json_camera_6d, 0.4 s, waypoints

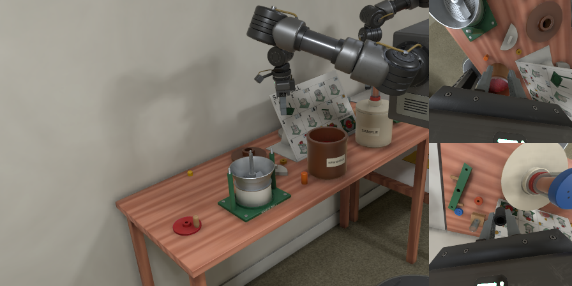R 671 -264 1939, 11 90 43, -40 43 -81, 22. L 255 -124 1647, 11 90 42, 7 -43 90, 33. Base. Camera 1707, -11 -90 -43
{"right": {"position": [0.671, -0.264, 1.939], "rotation": [0.912, 0.080, -0.402, -0.395, 0.433, -0.810], "gripper": 0.022}, "left": {"position": [0.255, -0.124, 1.647], "rotation": [-0.992, 0.069, 0.107, 0.067, -0.430, 0.901], "gripper": 0.033}, "base": [0.000, 0.000, 0.000]}

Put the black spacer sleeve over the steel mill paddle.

{"right": {"position": [0.581, -0.243, 1.909], "rotation": [0.932, 0.066, -0.357, -0.348, 0.441, -0.827], "gripper": 0.000}, "left": {"position": [0.255, -0.124, 1.647], "rotation": [-0.992, 0.067, 0.111, 0.071, -0.431, 0.900], "gripper": 0.033}, "base": [0.000, 0.000, 0.001]}
